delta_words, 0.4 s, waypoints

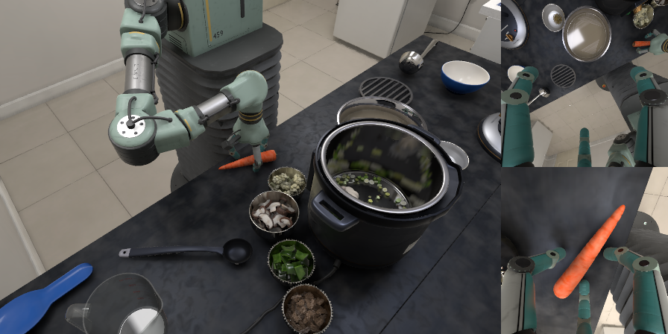R -8 689 642, 0 100 0, -31 0 95, 66, tips 0 -41 147, 35 21 146, -36 20 146. L 338 238 782, 0 100 0, -75 0 -66, 142, tips 0 82 147, 71 -41 147, -71 -41 147. Camera 708, -1 75 66, 100 2 0

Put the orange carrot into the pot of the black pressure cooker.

R right 0 close 4t500506500i497498500m504498501
